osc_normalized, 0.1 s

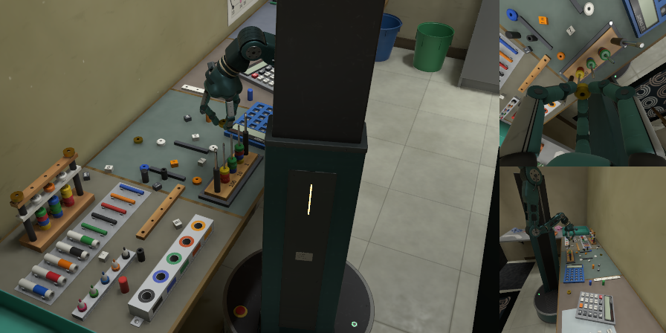R 12 245 209, -2 2 -100, 0 -100 -2, 22, tips 0 -19 151, 16 9 151, -17 10 151. Base. Camera -1138 31 1008, 77 10 -63, 13 -99 0

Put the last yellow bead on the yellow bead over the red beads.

[0.000, 0.000, 0.000, 0.000, 0.000, 0.000, 0.90, 0.000, 0.000, 0.000, 0.000, 0.000, 0.000, 0.000, 0.000, 0.000, 0.039, 0.001, 0.051]
